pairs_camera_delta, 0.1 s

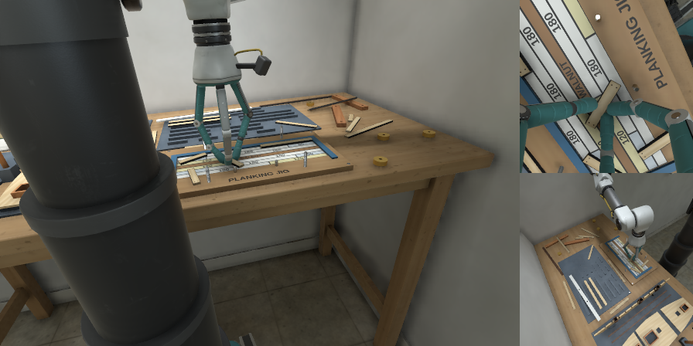R -64 -30 523, 5 87 49, -73 37 -58, 9, tips 0 -18 199, 6 4 200, -6 4 200. Base. Camera 1070, -6 -87 -49

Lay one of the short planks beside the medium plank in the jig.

position x=+1 y=+1 z=+1 rotation rx=+0.0 ry=+0.1 rz=-0.1 grip=-9 thumb thumb_x=+0 thumb_y=+6 thumb_z=-2 index index_x=-7 index_y=-5 index_z=-4 middle middle_x=+8 middle_y=-5 middle_z=-4 | base forward=+0 left=+0 turn_left=+0.0
